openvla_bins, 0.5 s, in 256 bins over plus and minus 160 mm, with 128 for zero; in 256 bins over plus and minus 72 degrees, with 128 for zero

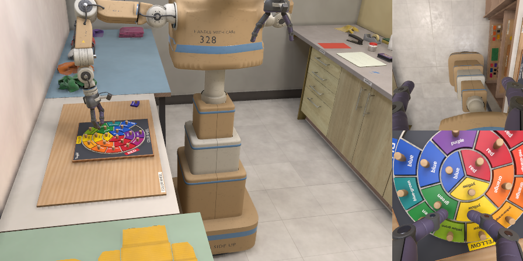R -424 -29 1702, 14 88 46, -12 48 -87, 28, tips 0 -22 146, 0 22 146. L 281 -341 1416, -3 87 49, -98 6 -17, 126, tips 0 75 146, 0 -74 147. Base. Camera 897, 3 -87 -49

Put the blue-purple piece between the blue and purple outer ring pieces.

162 75 222 130 125 134 56 128 128 128 128 128 128 128 128 128 128 128 128 255 128 128 128 128 128 128 128 128 128
